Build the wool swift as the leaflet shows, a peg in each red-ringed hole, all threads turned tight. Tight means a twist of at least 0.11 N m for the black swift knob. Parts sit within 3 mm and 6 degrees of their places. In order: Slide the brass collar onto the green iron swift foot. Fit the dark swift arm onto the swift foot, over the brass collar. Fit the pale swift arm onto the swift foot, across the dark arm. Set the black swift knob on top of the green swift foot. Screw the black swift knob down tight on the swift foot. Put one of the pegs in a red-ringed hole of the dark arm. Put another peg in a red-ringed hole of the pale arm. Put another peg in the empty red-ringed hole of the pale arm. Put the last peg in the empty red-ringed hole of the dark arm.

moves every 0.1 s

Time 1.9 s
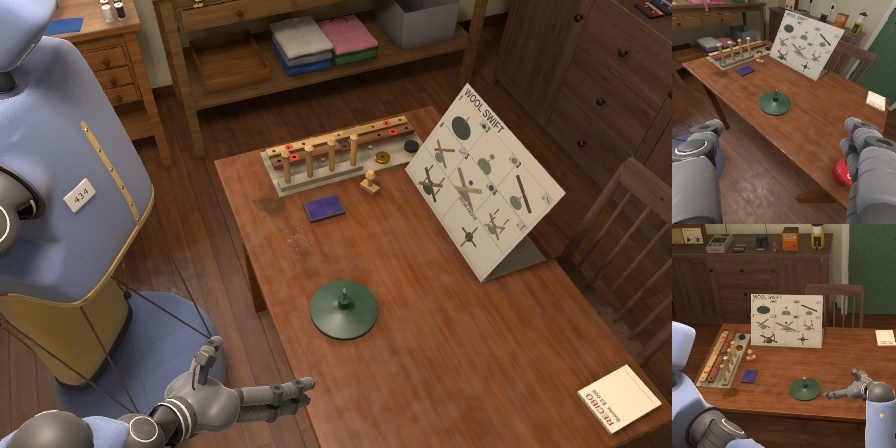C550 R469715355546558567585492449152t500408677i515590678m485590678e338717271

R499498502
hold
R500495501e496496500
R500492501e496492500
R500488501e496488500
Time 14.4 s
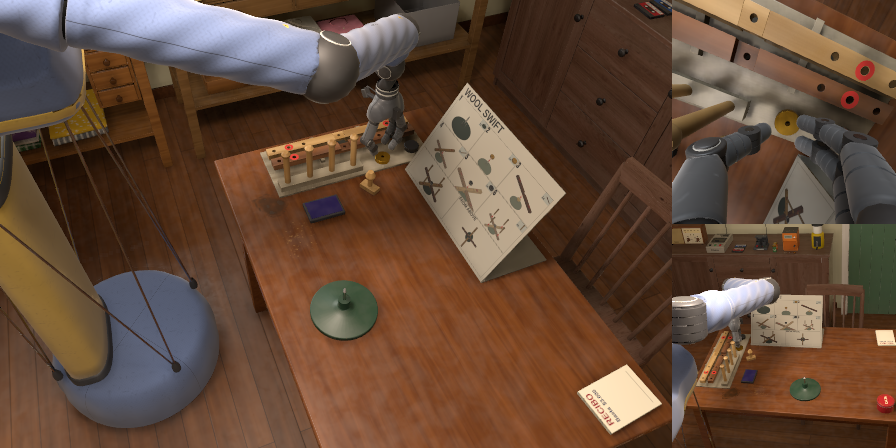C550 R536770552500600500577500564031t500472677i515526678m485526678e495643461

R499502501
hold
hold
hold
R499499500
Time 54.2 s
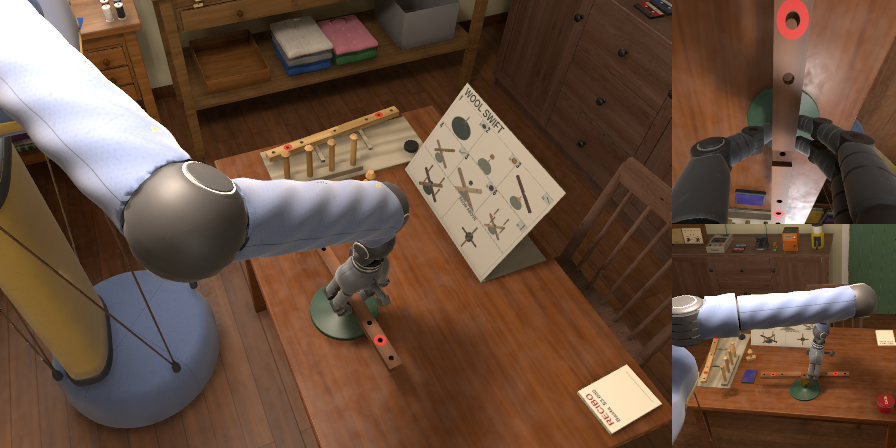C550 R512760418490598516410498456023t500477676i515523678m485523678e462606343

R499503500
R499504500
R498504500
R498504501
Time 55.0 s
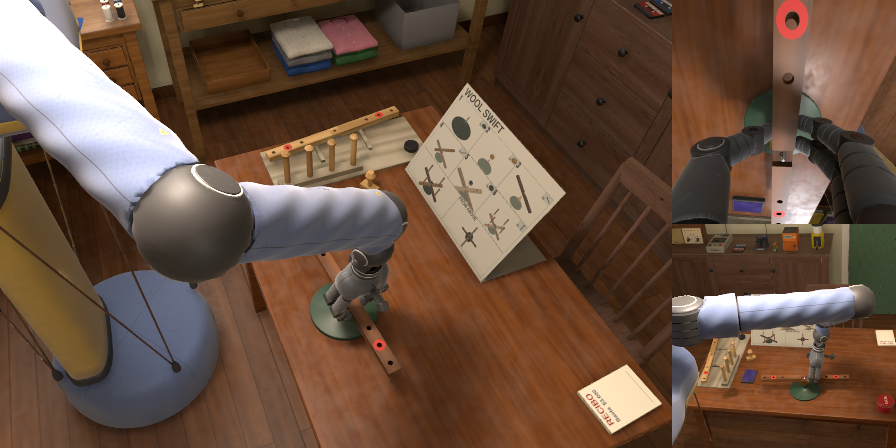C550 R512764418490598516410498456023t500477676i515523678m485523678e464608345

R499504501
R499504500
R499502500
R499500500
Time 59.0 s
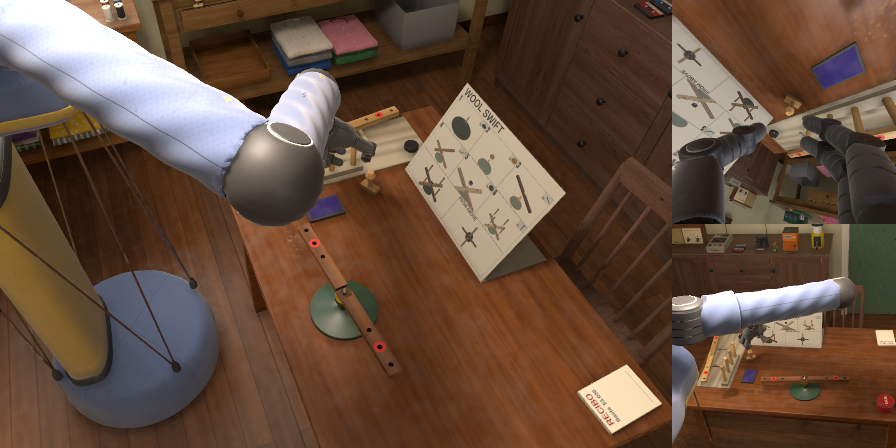C550 R512734505537585537410523537046t500465677i515534678m485533678e483615372

R499499559505514509500e529507556
R499501558503514509500e527508560
R499502559502514509500e524510564
R498504558501515509500e521511566
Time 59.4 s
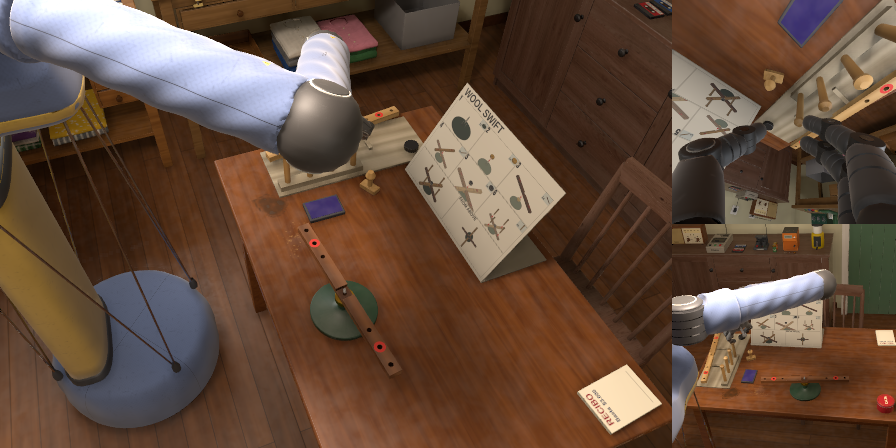C550 R512735529533588535417509556046t500465677i515534678m485533678e495619398

R498507557500515508500e517513568
R498510557499515506500e513515570
R498513556499515505500e508518570
R497517555499515505500e504518570
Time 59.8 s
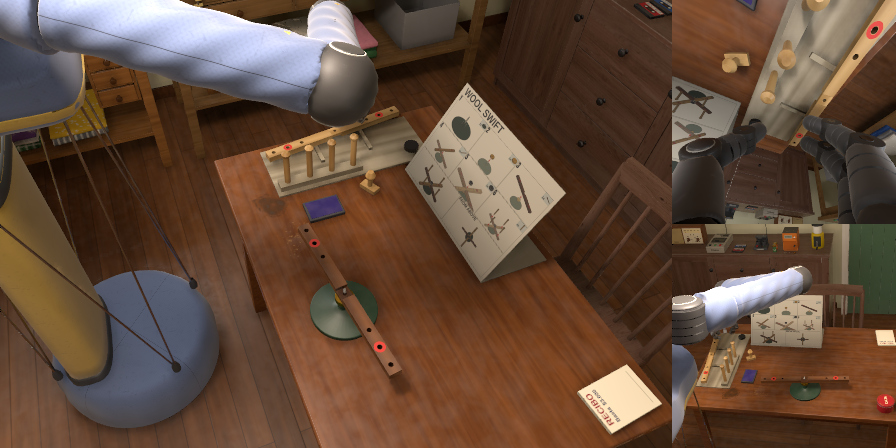C550 R512738550531591529429501571046t500465677i515534678m485533678e501625427

R498522552498514504500
R498526550498513503500
R497535543498512502500
R498540535498510501500
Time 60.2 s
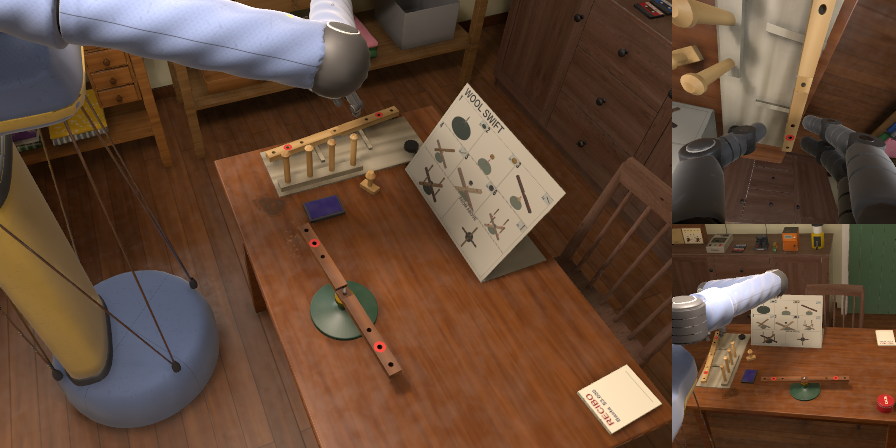C550 R512751573529594519447499585046t500465677i515534678m485533678e498635455

R498539524499506500500e487526535
R499533513500503500500e490520521
R500523504
R499514501
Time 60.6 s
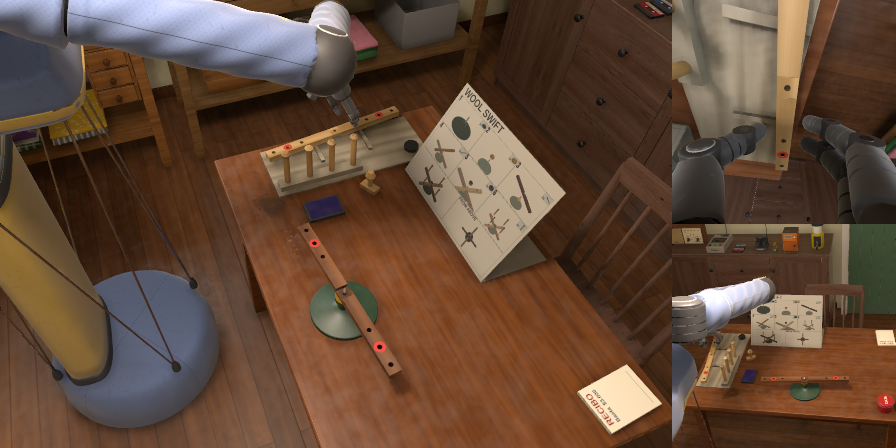C550 R511766580529594516452500588046t500465677i515534678m485533678e494643466

R499506500500500499500
R499502501
R499500501
hold
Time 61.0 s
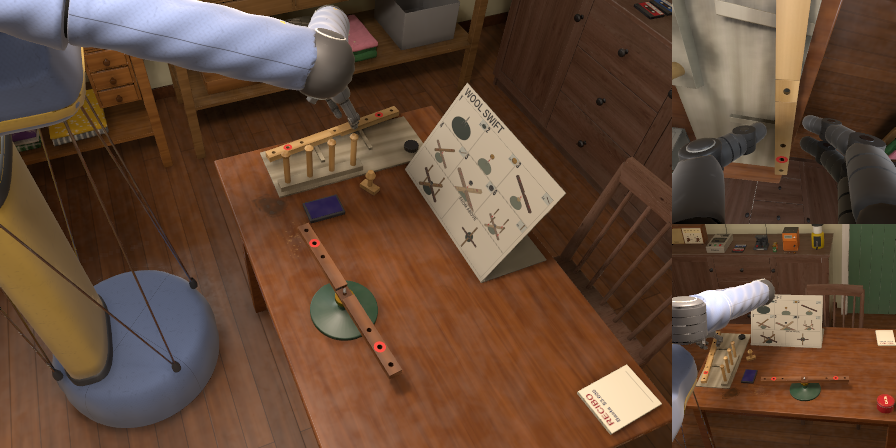C550 R511768581530594516452500588046t500465677i515534678m485533678e494645467

hold
hold
hold
R499506501t500502500i500498500m500498500
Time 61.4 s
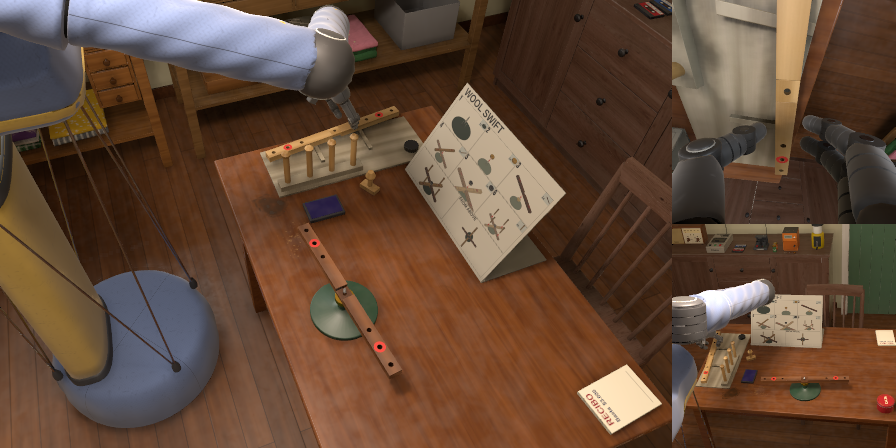C550 R511768580530594516452500588046t500465677i515534678m485533678e494645466

R499513502t500509498i500493498m500493498
R499517502t500502500i500498500m500498500
R499516501t500510497i500492498m500492498
R498512500t500498501i500501501m500501501
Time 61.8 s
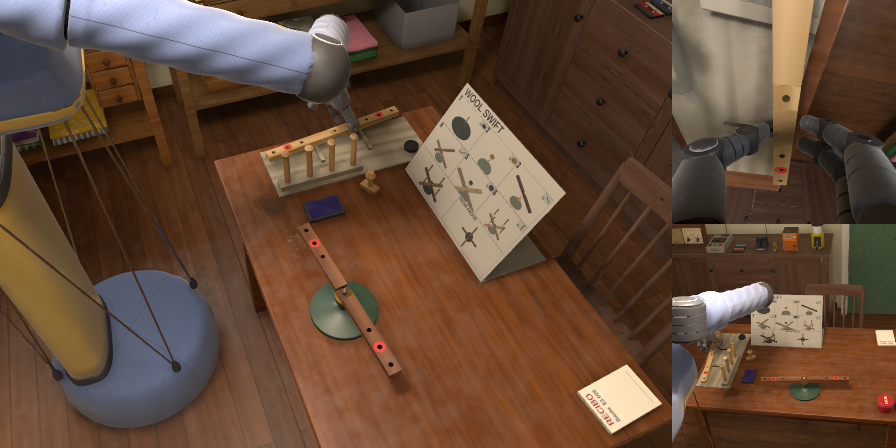C550 R512775581530594516452500588036t500471676i515529677m485529677e492649468

R499507500501500499500t500504499i500496499m500497499
R499503501t500496502i500502501m500503501
R498502500t500497501
hold
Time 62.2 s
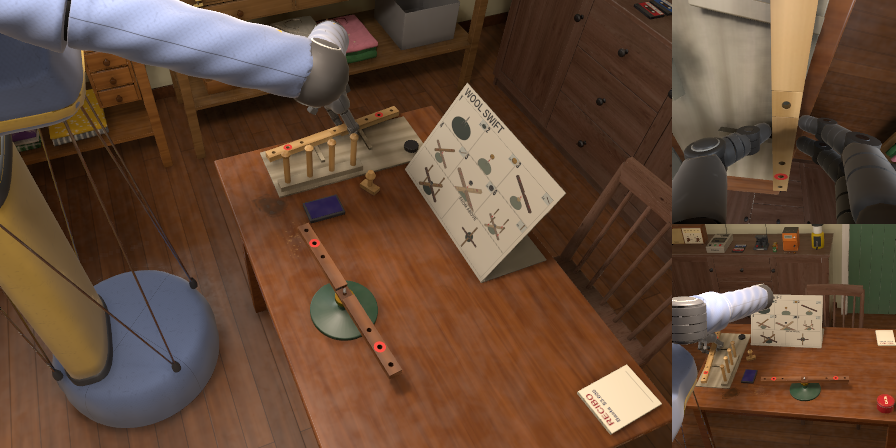C550 R512777581531594517452500588035t500471676i515528678m485529678e491650467

hold
hold
Rt500505500i500495500m500496500
hold
Ri500495500m500496500
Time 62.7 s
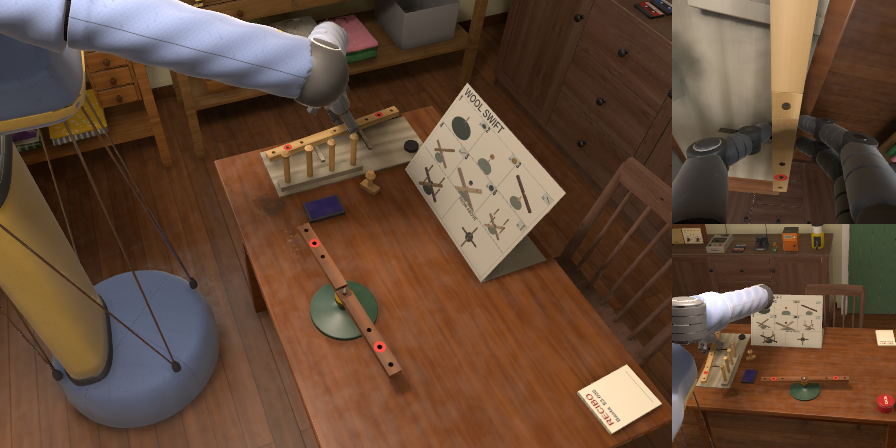C550 R512777581531594517452500588030t500473676i515525678m485526678e491650467

Rt500505500i500495500m500496500
Ri500495500m500496500
Rt500499500i500501500m500496500
Rt500505498i500495498m500497499
R499499501t500517493i500487495m500489496
Rt500527488i500479492m500482493
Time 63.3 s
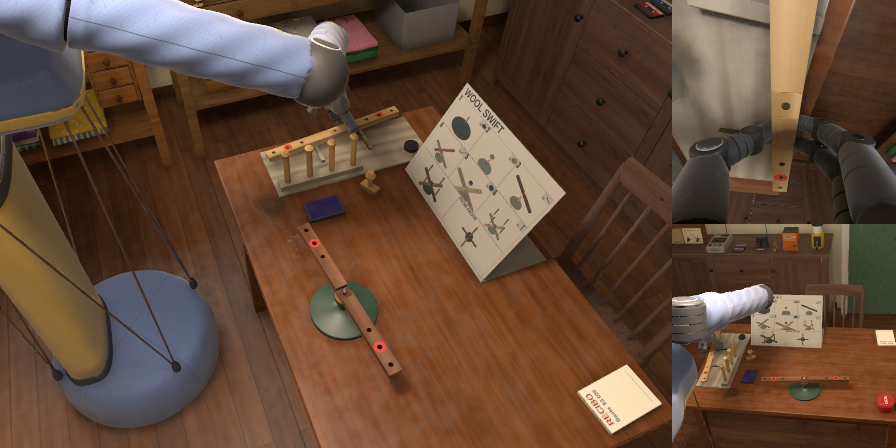C550 R512777581531594517452500588025t500476676i515523678m485523678e491650467

Rt500529487i500478492m500480492
Rt500527488
Rm500479492
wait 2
R499489500e503493501
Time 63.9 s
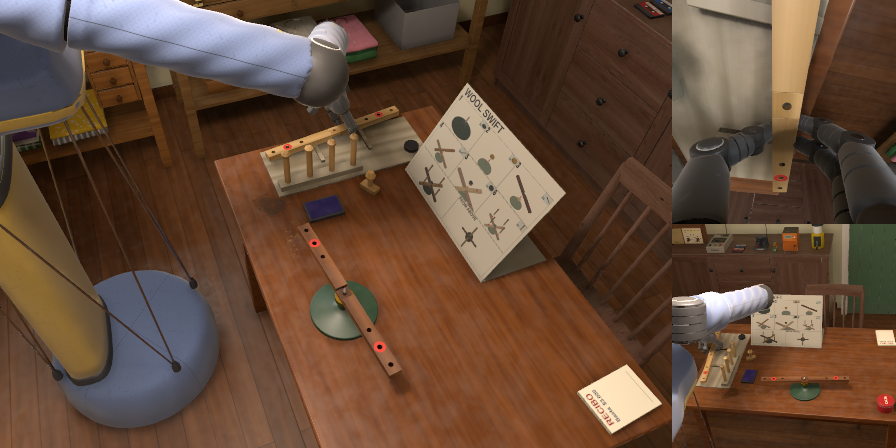C550 R512777581531594517452500588023t500477676i515523678m485523677e491650467

R499479500
R499465499
R499456496
R500448490500500500500e512473485
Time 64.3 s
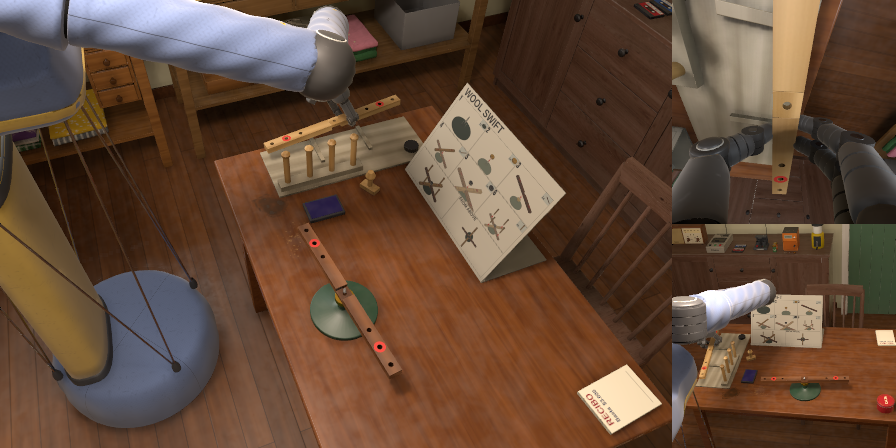C550 R511765580531594517452500588023t500477676i515523678m485523677e494644464

R500445484501500499500e513470478
R500447474501500498500e513471468
R500453467501500498500e511475461
R501460459502500497500e508478453
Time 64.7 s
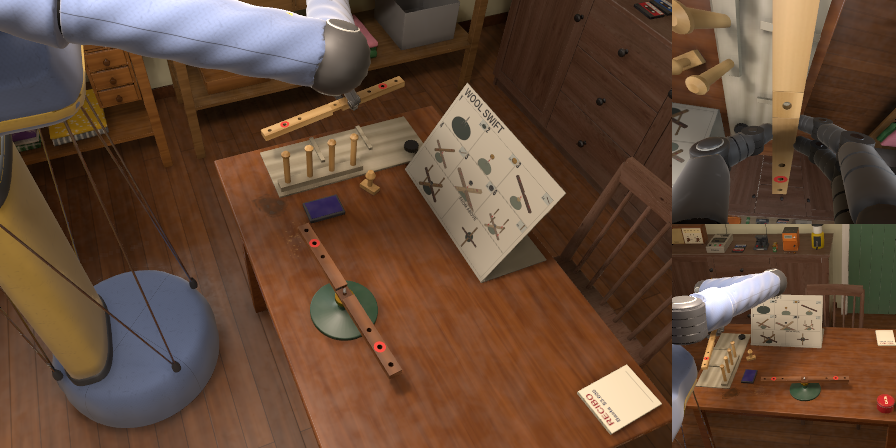C550 R512744570533592520452499588023t500477676i515523678m485523677e500632451

R501467453502500497500e505481446
R501475448502501497500e501485443
R501480446502501496500e497489440
R500486444501500496500e494490438
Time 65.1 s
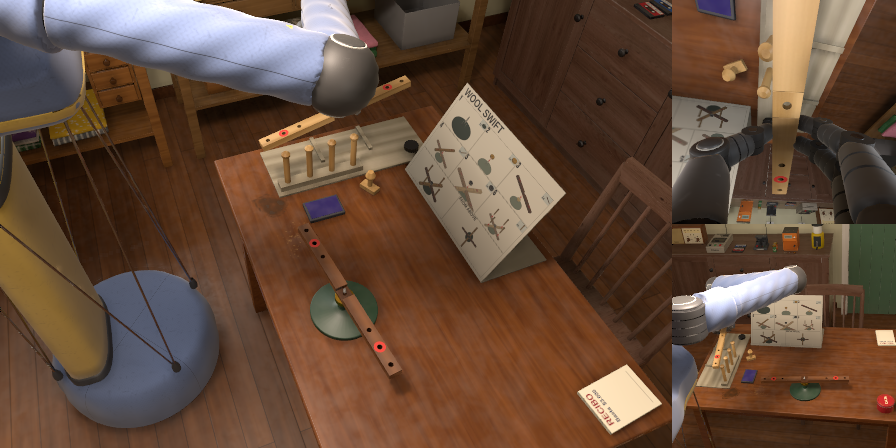C550 R512734552538590522452498588023t500477676i515523678m485523677e501625427

R500491443500500497500
R501495443500500497500
R501498443500501497500e484495438
R501500443
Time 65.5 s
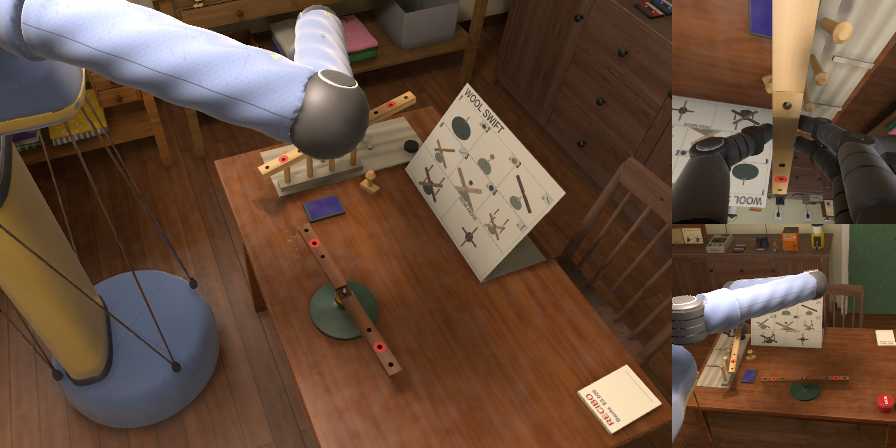C550 R513731524543587524453500588023t500477676i515523678m485523677e496622401

R501502443499501498500
R501505443
R500507444498500499500e474495445
R500509443498500500500e472492448
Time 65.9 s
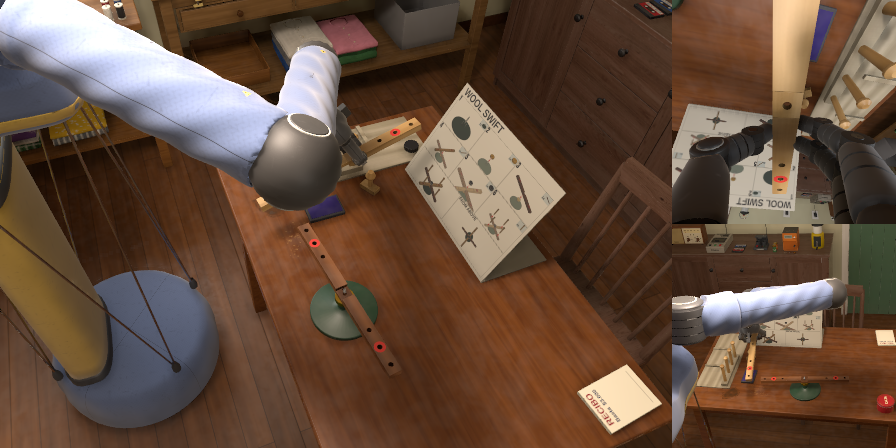C550 R514733500545586522453502588023t500477676i515523678m485523677e486620378

R501509444498500501500
R501511444498500502500
R501512445498501502500
R501513445497501502500e470493459
